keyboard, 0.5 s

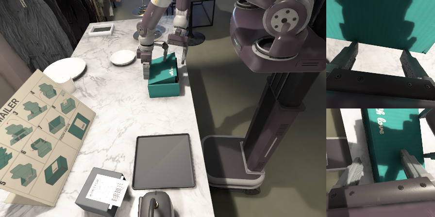R 9 547 850, -24 86 -46, -96 -27 0, 84. L -129 567 805, -13 99 0, 0 0 -100, 93. Base. Camera 663, -6 73 69, 100 8 0

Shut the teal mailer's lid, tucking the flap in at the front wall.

R> d6 f12 s1 j2 z9 L> r6 s1
